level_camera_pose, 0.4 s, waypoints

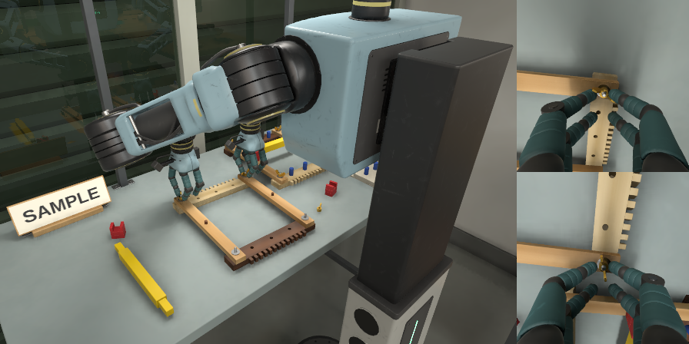R -22 595 1031, -1 100 -1, -70 0 71, 14, tips 18 -15 130, 19 15 130, -19 16 131, -19 -15 131. L -198 589 899, 0 100 0, -68 0 73, 15, tips 19 15 131, 19 -16 131, -19 -15 131, -19 15 131. Base. Camera 641, 0 50 86, 100 -1 0
R495649508499600499430500571014t500500500i500500500m500500500r500500500 L451647475500600500432500573015t500500500i500500500m500500500r500500500 B500500500

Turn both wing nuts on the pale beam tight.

R495650508500600500430500572015t500499501i500500501 L452647470500600500535500594015t500499500
